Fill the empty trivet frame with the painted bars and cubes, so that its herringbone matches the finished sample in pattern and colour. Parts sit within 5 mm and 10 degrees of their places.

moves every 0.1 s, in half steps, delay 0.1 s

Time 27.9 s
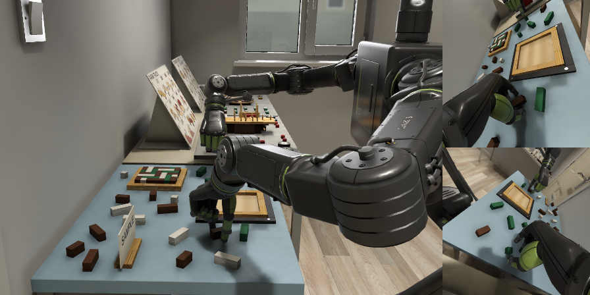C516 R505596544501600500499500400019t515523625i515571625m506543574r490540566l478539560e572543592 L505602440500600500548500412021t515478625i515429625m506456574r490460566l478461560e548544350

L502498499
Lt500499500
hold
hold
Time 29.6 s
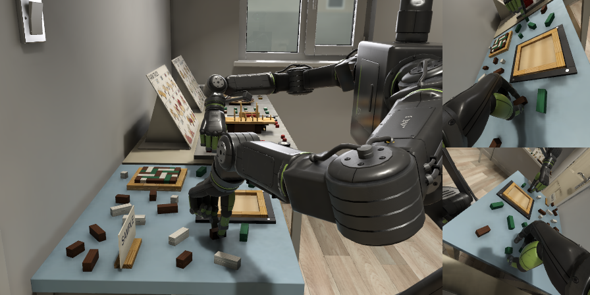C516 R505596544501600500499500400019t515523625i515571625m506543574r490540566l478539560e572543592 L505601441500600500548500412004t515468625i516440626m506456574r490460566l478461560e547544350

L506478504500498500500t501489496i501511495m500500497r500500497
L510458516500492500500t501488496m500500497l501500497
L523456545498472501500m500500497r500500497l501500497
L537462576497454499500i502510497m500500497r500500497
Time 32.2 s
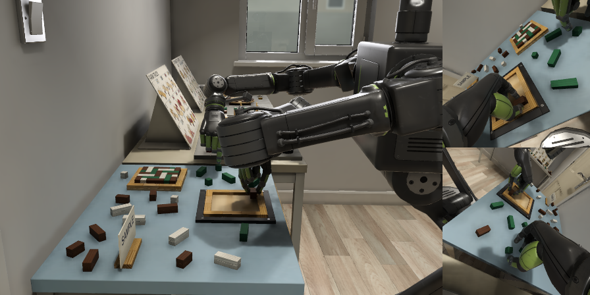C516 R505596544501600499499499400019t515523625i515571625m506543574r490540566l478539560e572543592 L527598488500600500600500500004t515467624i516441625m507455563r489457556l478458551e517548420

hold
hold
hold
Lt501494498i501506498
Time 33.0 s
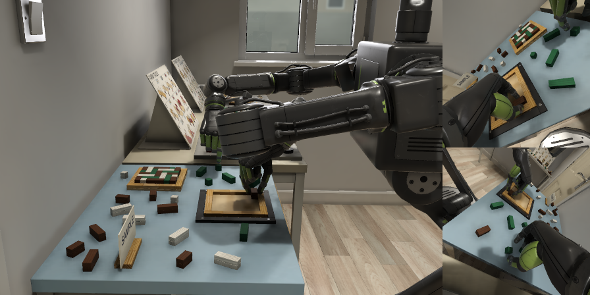C516 R505596544501600499499499400019t515523625i515571625m506543574r490540566l478539560e572543592 L527598488500600499600500500006t515468624i516440625m507455563r489457556l478458551e516544421

hold
R501500497500494500500 Li499497500m500502503r500500503l501502503
R502508495500464500500 Lm500501503r500501504l500501503
R502518493501436502500 Lt500501500m500501507r501502507l501502505
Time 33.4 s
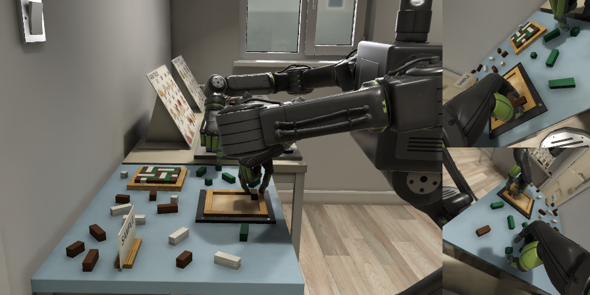C516 R505596544501600499500499400019t515523625i515571625m506543574r490540566l478539560e571544592 L528598488500600499600500500011t515472624i515435625m507455563r489457556l478459551e516544421

R500520494501450502500 Lm500500504r500501504l500501503
R501516497 Lr500499504l500500502
R504508500502498499500 Lm499500502r500500502l500500502
Lr500500502
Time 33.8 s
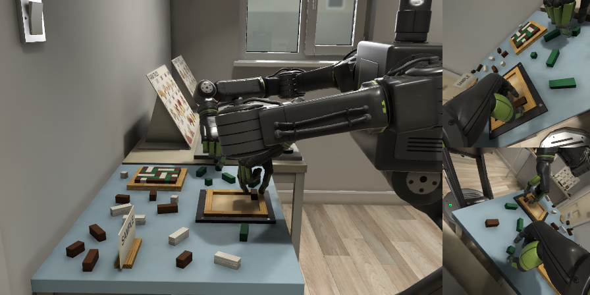C516 R505600543500600500531500405020t515523625i515571625m506543574r490540566l478539560e564546587 L527598488500600500600500500012t515472624i515434625m507456569r490459563l478460556e516544421

Lm500500502
Lm500500502r500500502l501500502
Lm500500502r500501501
Lm500500502r500501501
R501500497 Lm500500502l500501501
R501504497 Lm500500502
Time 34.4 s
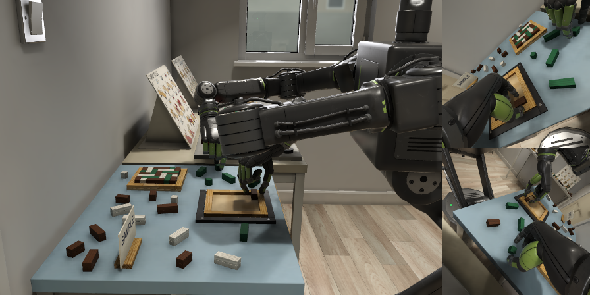C516 R505601543500600500531500405020t515523625i515571625m506543574r490540566l478539560e564546587 L527598488500600500600500500012t515472624i515434625m506457572r490460566l479460559e516544421

R501508497
R501510497 Lm500499501
R501510497
R502510499
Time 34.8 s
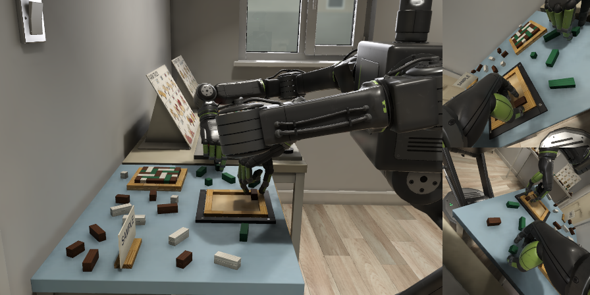C516 R505603543500600500531500405020t515523625i515571625m506543574r490540566l478539560e564547586 L527598488500600500600500500012t515472624i515434625m506457574r490460566l478461560e516544421

R502508499
R502498499
hold
hold
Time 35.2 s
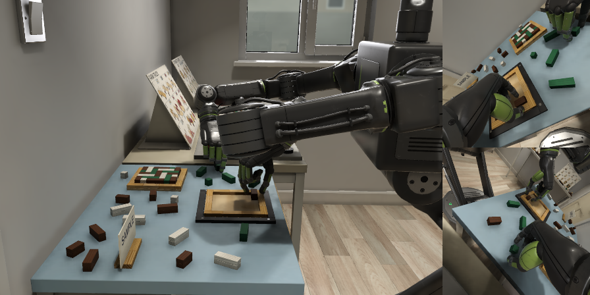C516 R505603543500600500531500405020t515523625i515571625m506543574r490540566l478539560e564548586 L528598488500600500600500500012t515472624i515434625m507456574r490460566l478461560e516544421

hold
Ri499500500
hold
R501494497t500506500i499496500
R499488498500498500500i500495500
R499486498i500495500
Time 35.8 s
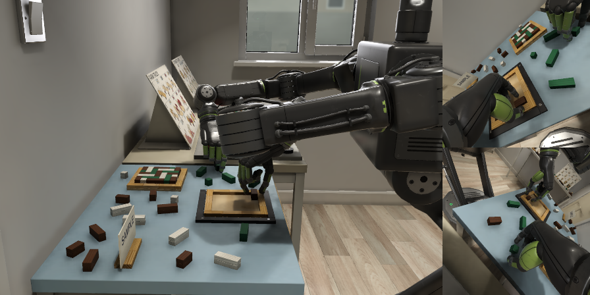C516 R505603543500600500531500405019t515523625i515571625m506543574r490540566l478539560e564548586 L527598488500600500600500500012t515472624i515434625m507456574r490460566l478461560e516544421

R501490497t500505500i500495500
Rt500504500i500495500
Rt500504500i501495500
Rt500505500i501494500
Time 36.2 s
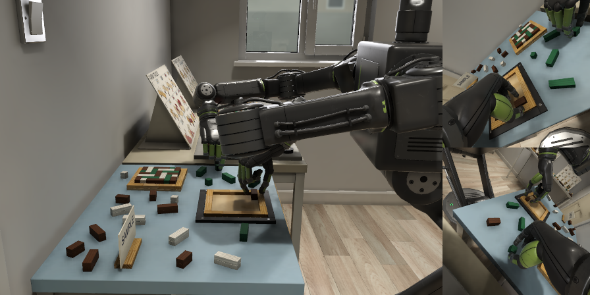C516 R505602543500600500532500405010t515530625i515565626m506543574r490540566l478539560e564547586 L527598488500600500600500500012t515472624i515434625m507456574r490460566l478461560e516544421

Rt500505500i501495500
Rt500501500i500499500
Rt500505498i500495498l501500499
Rt501509497i501491497m500500497r500500497l501500497
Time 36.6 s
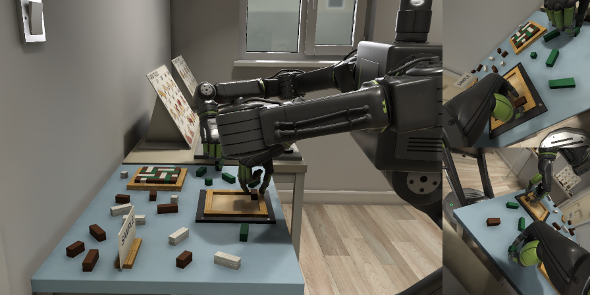C516 R505601543500600500532500405005t515533625i516561626m506543574r490540566l478539560e564547586 L527598488500600500600500500012t515472624i515434625m507456574r490460566l478461560e516544421

R502488495t501512496i502488496 L501486497t500505500i500495500e496484501
R504468492m500500497r500500497l501500497 L501462497e494460507
R510454471500504500500t501512496i502488496m500500497r500500497l501500497 L502432499e491426510
R520454439500510500500m500500497 L502408499e491390510
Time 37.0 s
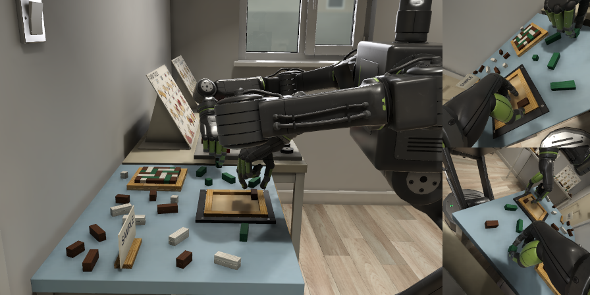C516 R505599543500600500532500405003t515534624i516560625m506544571r490540563l479539557e564546587 L527595488500600500600500500018t515476624i515430625m507456574r490460566l478461560e516540422

R529464412500514500500m500500497r500500497l500500498 L490408489e496376489
R532476403500518500500t501511497m500500497r500500497l500500498 L470428471e501396457
R533488398500520500500 L449456448e503442427
R533496398500520500500m500500497r500501498l500501498 L433480433e503480405
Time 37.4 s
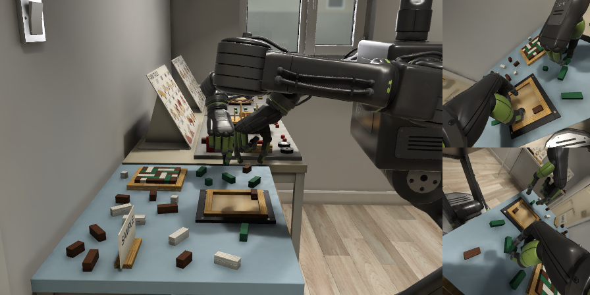C516 R511591524501600500521500402003t515534624i516560625m507544567r490540559l479539554e565544587 L523577484499600499600500500020t515477624i515429625m507456574r490460566l478461560e515517419

R532496401500520500500 L422492427e508492395
R532500403497518499500m500500497r500501498 L421500425
R531498410498516501500 L424498426
R529498421500514500500m500501498r499501499l500501499 L422498427e523518406
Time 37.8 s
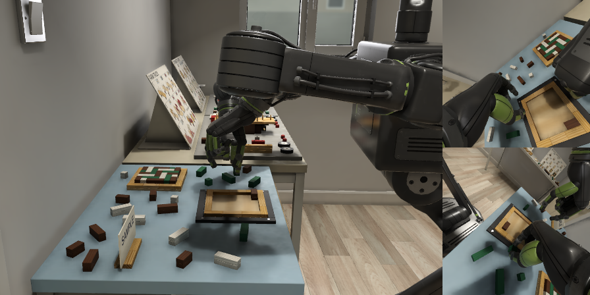C516 R518591503501600500507500400003t515534624i516560625m507544564r490541557l479540552e561547585 L506575469500600499600500500020t515477624i515429625m507456574r490460566l478461560e517514397

R523500436500512500500 L422498427
R517504449498508501500 L422500427
R513508465498504501500r500502499l500501499 L424498426
R506514483 L424498426501498502500
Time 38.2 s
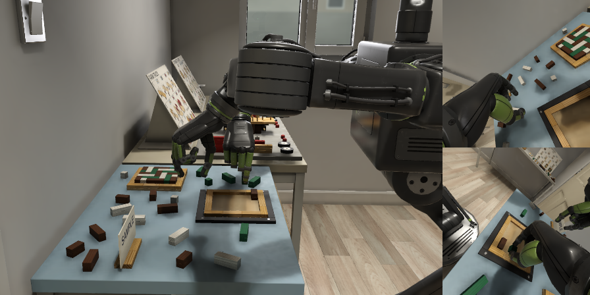C516 R522592490500600500499500400003t515534624i516560625m507545563r490541557l478541552e556549580 L489575453500600499600500500020t515477624i515429625m507456574r490460566l478461560e522517379

R505512496 L422498427
L422498428
L422498428
L424498428
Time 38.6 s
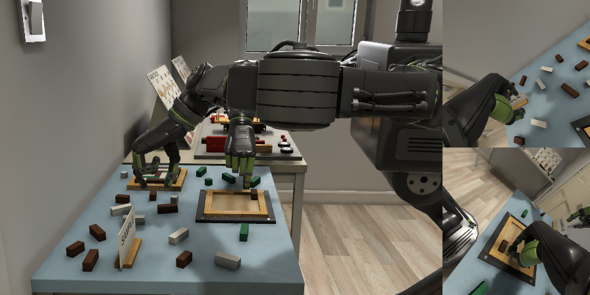C516 R523594488500600500499500400003t515534624i516560625m507545563r490543556l478542551e556550579 L474575439500600499600500500020t515477624i515429625m507456574r490460566l478461560e528519368

L424498426
L422498427
L428508433
L437524440
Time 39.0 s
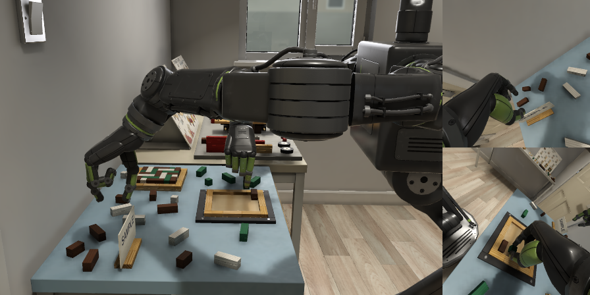C516 R523594488500600500499500400003t515534624i516560625m507545563r490543556l478542551e556550579 L454576421500600500600500500020t515477624i515429625m507456574r490460566l478461560e531521364

L454546457
L480564480
L497568497
L503558501
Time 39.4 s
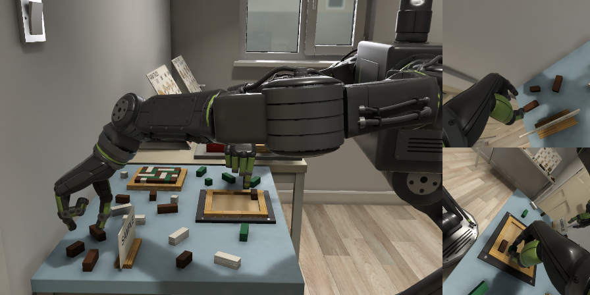C516 R523594488500600500499500400003t515534624i516560625m507545563r490543556l478542551e556550579 L446585414500600500600500500020t515477624i515429625m507456574r490460566l478461560e530526365

L503542501
L503530501
L503516501
L503506501
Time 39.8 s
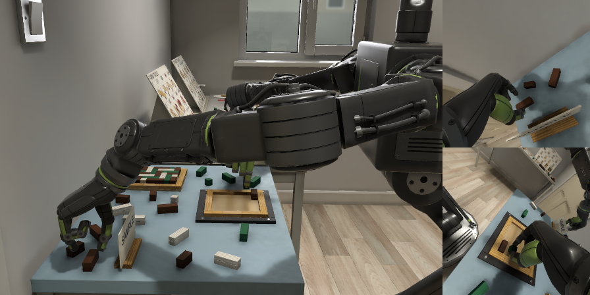C516 R523594489500600500499500400003t515534624i516560625m507545563r490543556l478542551e556550579 L446596414500600500600500500020t515477624i515429625m507456574r490460566l478461560e529530366

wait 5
L503496501
hold
hold
hold
R500510500500502500500 L503504501
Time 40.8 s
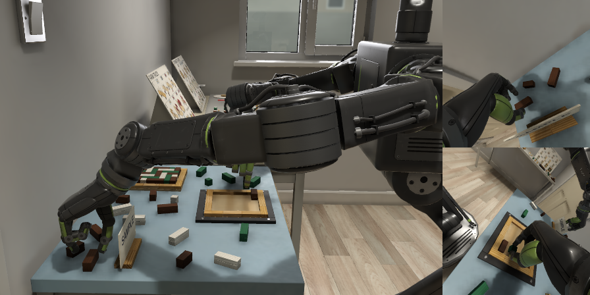C516 R523594489500600500499500400003t515534624i516560625m507545563r490543556l478542551e556550579 L446597414500600500600500500020t515477624i515429625m507456574r490460566l478461560e529531366

R500520500 L503512501
R501522502500502500500 L503516501
R503516503 L503514501
R508510505 L503508501
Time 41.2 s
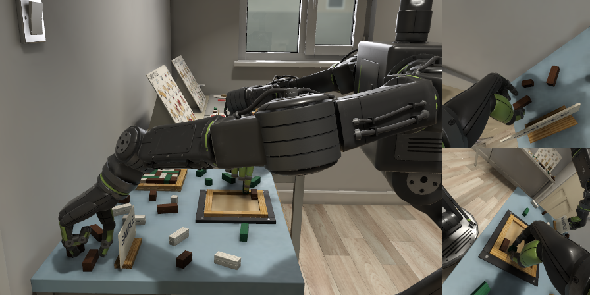C516 R523597488501600500498500400003t515534624i516560625m507545563r490543556l478542551e556552579 L446599414500600500600500500020t515477624i515429625m507456574r490460566l478461560e529532367

R514504508 L503502501
hold
hold
hold
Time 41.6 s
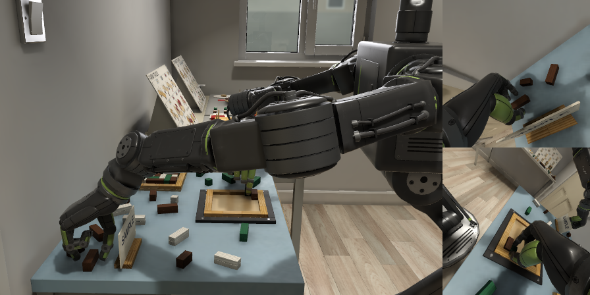C516 R524599490500600500498500400003t515534624i516560625m507545563r490543556l478542551e558552580 L447601414500600500600500501020t515477624i515429625m507456574r490460566l478461560e529533367

Rt501506498i501494498 Lt500496500i500505500
R502496499t500501500i500500501 L502498499
Rt500498500i500502500 Lt500496500i500505500
Rt500496500i500504500 Lt500497500i500505500
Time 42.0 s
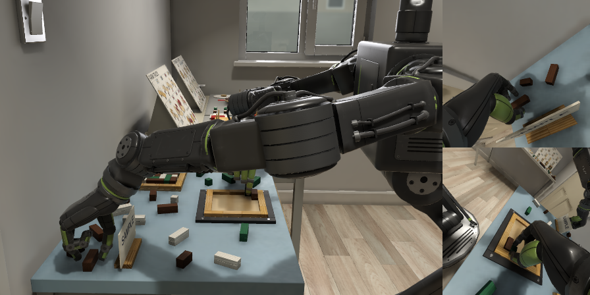C516 R524599490501600500498500400004t515534624i516561626m507545563r490543556l478542551e558552580 L447601414500600500600500500016t515475624i515432625m507456574r490460566l478461560e529533367

Rt500494500i499505499m500500502r500499502l500499501 Lt500497500i500505500
Rt500495500m500497504r500497503l501497503 Lt500497500i500505500
Rm500500505r500499505l500499504 Lt500497500i501506500
Rm500500504r500499503l500499503 Lt500497500i501506500
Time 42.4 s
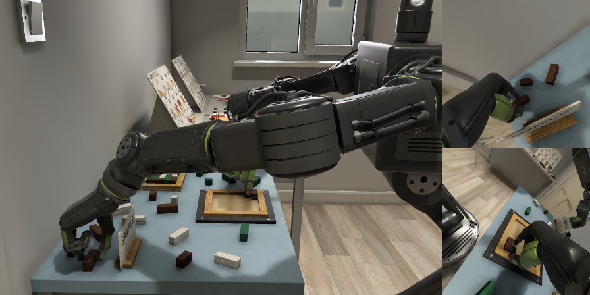C516 R524599489500600500498500400012t515528624i515566625m507544565r490542557l478541552e558552580 L447601414500600500600500500009t515471624i515438626m507456574r490460566l478461560e529533367

Rm500500503r500500502l501499506 Lt500497500i501506500
Ri500499500m499500506r500501504 Lt501500500i500502499
Rr500501504 Lt501495499i501506498m500500499r500500499l501499499
Rm500500504 Lt501491497i501509496m500500497r500500497l501500497
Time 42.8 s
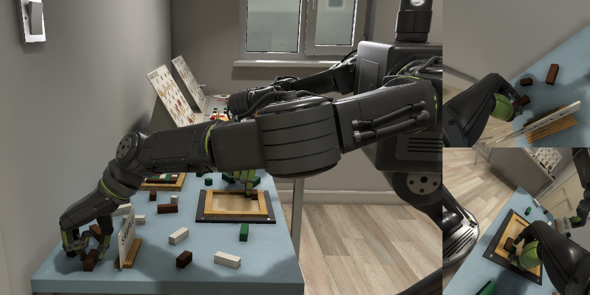C516 R524599489500600500498500400013t515527624i515567625m507543569r490541561l478539557e558552580 L447601414500600500600500500006t515470624i516442626m507456574r490460566l478461560e529533367

R503496501t500494500i500505500m500500502r500500502 L501494502t501488496i502510496
R504478505t500482500i500517500r500499501e498484505 L501474502m500500497r500500497l501500497e499482503
R504458516500504500500t500480500i500520500 L503448501500496500500i502511497m500500497r500500497l501499497
R508454550500512500500r500499501 L503418501500488500500t500489498m500500497
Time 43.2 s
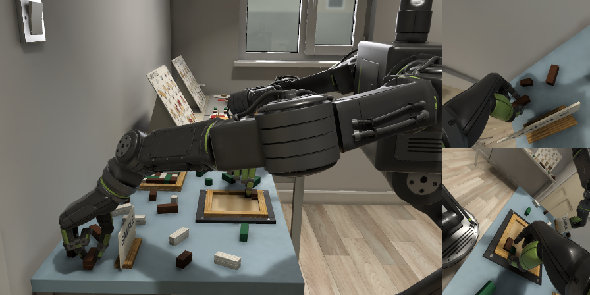C516 R524597490501600500498500400022t515521625i515573626m506543574r490541565l479539559e558551581 L446599414500600500600500500004t515469624i516443625m507456571r490460563l479461557e529531367

R516460584500522500500 L506400504502478499500t500490498m500500497r500500497l500500498
R519474604500530500500 L514396516500472500500m500500497r500499497l500500498
R519486608500532500500 L529410532499470498500
R518494606500532500500 L547444553499468498500t502489497m500500497r500499498l500499498
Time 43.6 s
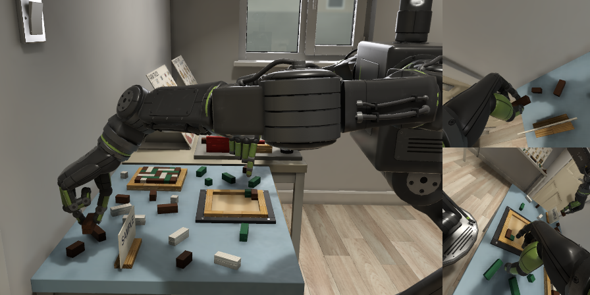C516 R527589505500600500483500401044t515506624i515587625m506543574r490540566l479539559e571544591 L448580415500600500599500515004t515469624i516443626m507456568r490460559l479460554e529523366

R516496601502532499500 L564478570499466498500
R514496591502528499500 L571496578500464500500m500500497r500499498
R515498580500522500500 L569498577500464500500
R511498564500516500500 L568500575499464498500m500499498l500499499
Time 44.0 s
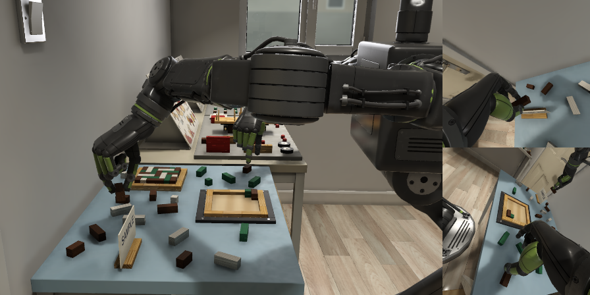C516 R530588527500600500461500408044t515506624i515587625m506543574r490540566l479539559e593536600 L460572429500600500592500539004t515469624i516443626m507456565r490459557l479460552e525518373

R510498550500512500500 L568500573499462498500r499499499
R506496534 L567500571499462498500e472490579
R504498522 L565500572499464498500e478470585
R503498509 L564498570500464500500e485454593
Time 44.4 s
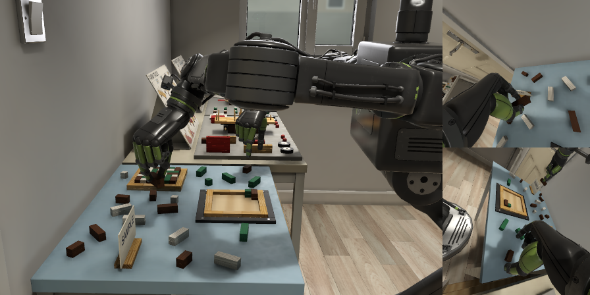C516 R531588539500600499452499412044t515506624i515587625m506543574r490540566l479539559e604531601 L474573445500600500578500563005t515469624i516443626m507455563r490458556l478459551e519516388

L564498568500464500500e494448594
L565498568502464499500e502448597
L566498569502462499500e507458600
L567496571500462500500e511472600
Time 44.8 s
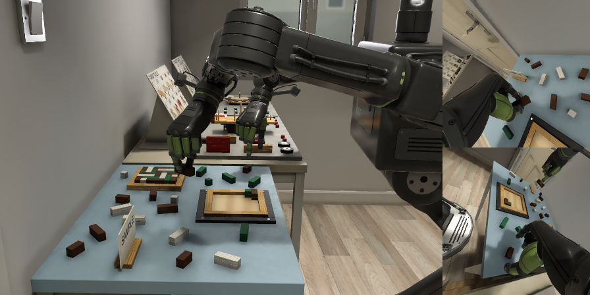C516 R532588540500600499452500412044t515506624i515587625m506543574r490540566l479539559e605531601 L486573458500600499561501579005t515469624i516443626m507455563r490458556l478459551e517506408

L568498573500464500500e513490598
L573500576501464497500e506526585
L573502576501464497500e501556577
L569514571500466500500e506558574
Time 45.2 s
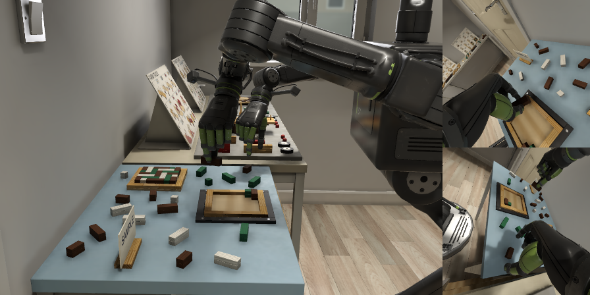C516 R532588540500600499452500412044t515506624i515587625m506543574r490540566l479539559e605531601 L503573477500600500533500594005t515469624i516443626m507455563r490458556l478459551e519504429

L559528561500470500500
L537552537502474499500
L515568512502478499500e499566522
L504566499500484500500e497568510
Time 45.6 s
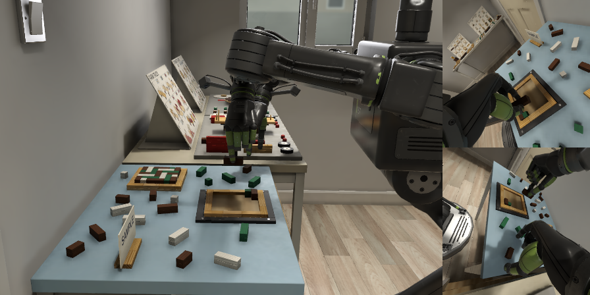C516 R532588540500600499452500412044t515506624i515587625m506543574r490540566l479539559e604530601 L515579490500600499511501599005t515469624i516443626m507455563r490458556l478459551e521515443

L500554496500488500500e499554503
L499538498e501538502
Re502498499 L501524497e498528501
L502510499e501516497
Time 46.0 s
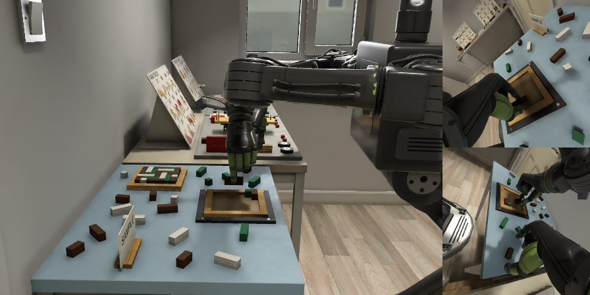C516 R532588540500600499452500412044t515506624i515587625m506543574r490540566l479539559e604531601 L515591490501600499501501600005t515469624i516443626m507455563r490458556l478459551e520528443

L501500497
hold
hold
hold
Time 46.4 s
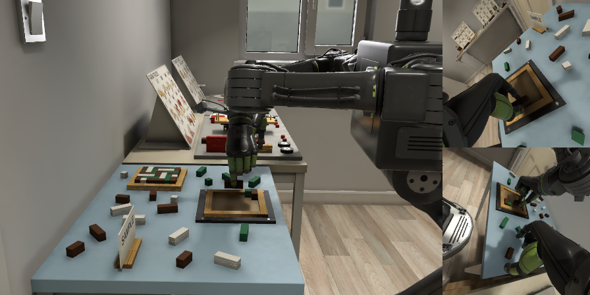C516 R532588540500600499452500412044t515506624i515587625m506543574r490540566l479539559e604530601 L515593490500600500502500600005t515469624i516443626m507455563r490458556l478459551e520530443

Lt503489497r500499500
L501498497
L500500496
hold
hold
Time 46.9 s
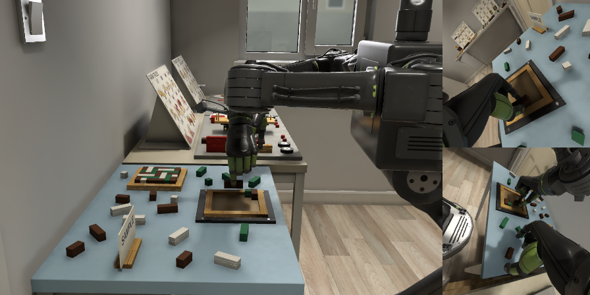C516 R532588540500600499452500412044t515506624i515587625m506543574r490540566l479539559e604530601 L515593490500600500502500600005t516469624i516443626m507455563r490457556l478458551e520530443

hold
L502510495
L502520493
L502522495
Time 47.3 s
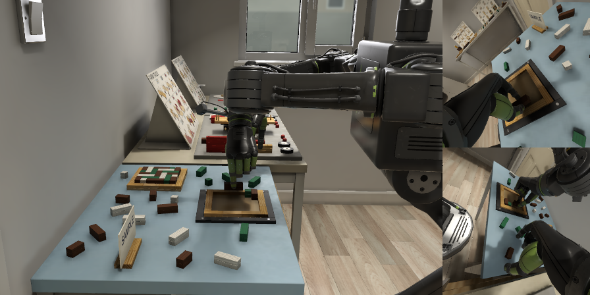C516 R532588540500600499452500412044t515506624i515587625m506543574r490540566l479539559e604530601 L515594489500600500502500600005t516469624i516443626m507455563r490457556l478458551e520530443

L504516499e503522501
L508510504
L508506505501500502500
hold
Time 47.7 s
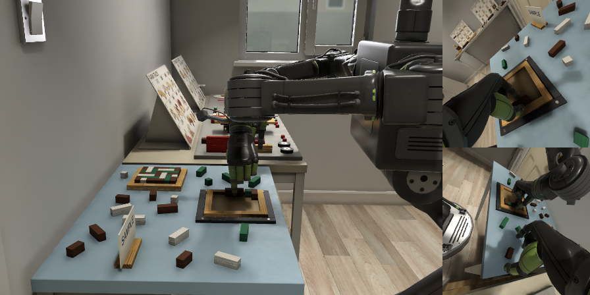C516 R532588540500600499452500412044t515506624i515587625m506543574r490540566l479539559e604530601 L516598489501600500502500600005t516469624i516443626m507455563r490457556l478458551e520534443

hold
hold
Lt500494498i500505498
L501496497t500499500i500501500
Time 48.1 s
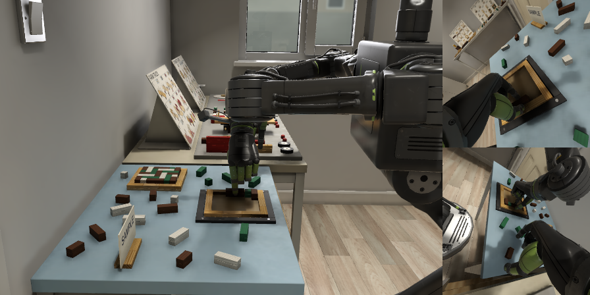C516 R532588540500600499452500412044t515506624i515587625m506543574r490540566l479539559e604530601 L516599490500600500502500600005t516469624i516443626m507455563r490457556l478458551e521534444

Lt500502500i500498500
Lt500504500i500496500
Lt500506500i499491499m500500502r500501502l500501501
Lm500502506r500500504l500501504
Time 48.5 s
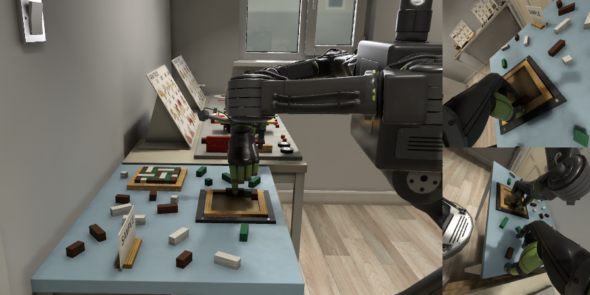C516 R532588540500600499452500412044t515506624i515587625m506543574r490540566l479539559e604530601 L516599490500600500502500600009t516472624i516440626m507455563r490457556l478459551e521534443

Lt499500500i499495500m500501505r500501504l500501503
L501496497t499503500i499494500m500501507r500503504l501501505
L496480495500502500500t500515500i500484500r500503504
L487464488500508500500t500519500i500481500m499500505r500502504l500500503
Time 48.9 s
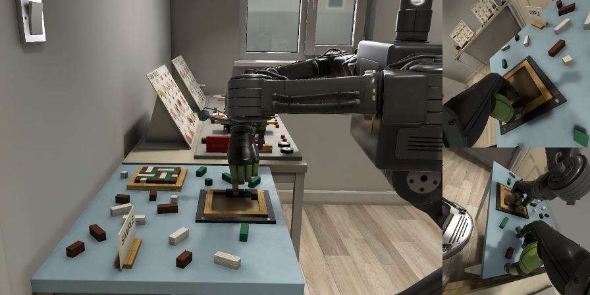C516 R532588540500600499452500412044t515506624i515587625m506543574r490540566l479539559e604530601 L516598490500600500502500600015t515474624i515432625m507456569r490459561l478460555e521534443

L457470471500526500500m499500503r500500502l500500502
L427484452500546500500r500500502e481478449
L413492445500560500500m500500501e479492431
L413496445500566500500r500499502l501500501e482474428
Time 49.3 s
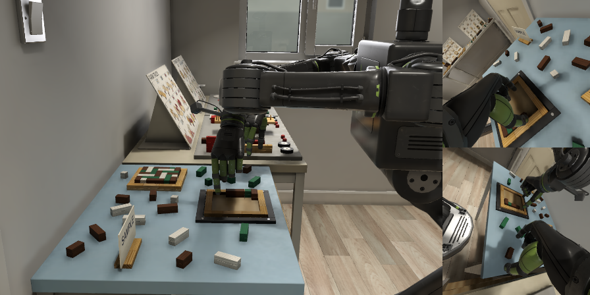C516 R532588540500600499452500412044t515506624i515587625m506543574r490540566l479539559e604530601 L507593484500600500521500598043t515493624i515414626m506457574r490460564l478460558e518529436

L419498447500570500500e487450430
L422494450501572502500
L424498451500572500500e494480415
L424498449500570500500l500501500e498494409
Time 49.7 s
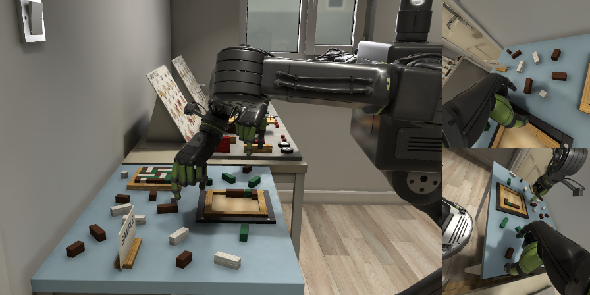C516 R532588540500600499452500412044t515506624i515587625m506543574r490540566l479539559e605530601 L486593472500600500571500570044t515494624i515413626m506456574r490460566l479460559e515521420

L421500448500570500500e505492404
L421500448501566502500e509490416
L430500454501556502500
L436500460502546499500
